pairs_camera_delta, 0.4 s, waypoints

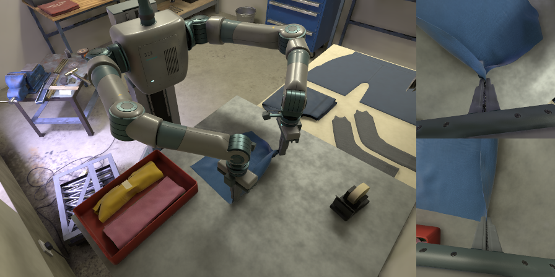R 98 206 944, 5 68 74, 71 50 -50, 2. L 298 52 1073, 5 68 73, -8 -73 68, 3. Base. Camera 887, -5 -68 -73

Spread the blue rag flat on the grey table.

R: position x=+18 y=+28 z=+6 rotation rx=-0.2 ry=+0.1 rz=-0.1 grip=-2 | L: position x=+19 y=+28 z=+6 rotation rx=-0.1 ry=-3.2 rz=-3.8 grip=-2 | base forward=+0 left=+0 turn_left=+0.0
